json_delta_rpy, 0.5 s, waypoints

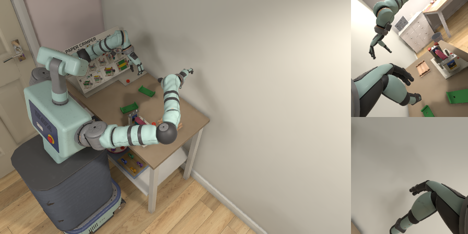R 648 -240 313, 47 7 -88, 87 13 48, 81, tips 13 -10 103, 18 89 104, 3 90 105. L 523 16 266, 0 -2 -100, -22 97 -2, 31, tips 13 -18 105, 20 -61 105, 5 -61 105. Base. Camera -255 -891 1363, 50 38 -78, 69 -72 9

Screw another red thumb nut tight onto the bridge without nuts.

{"right": {"position": {"x": -0.1, "y": 0.4, "z": 0.2}, "rotation": {"roll": -0.1, "pitch": 0.0, "yaw": 0.0}, "index": {"index_x": 0.0, "index_y": -0.1, "index_z": 0.0}}, "left": {"position": {"x": 3.7, "y": 56.5, "z": 84.5}, "rotation": {"roll": 0.1, "pitch": 0.1, "yaw": 4.5}, "thumb": {"thumb_x": -0.2, "thumb_y": 0.0, "thumb_z": 0.0}, "index": {"index_x": 0.0, "index_y": -0.1, "index_z": 0.0}, "middle": {"middle_x": 0.0, "middle_y": 0.1, "middle_z": 0.0}}, "base": {"forward": 0.0, "left": 0.2, "turn_left": 0.0}}
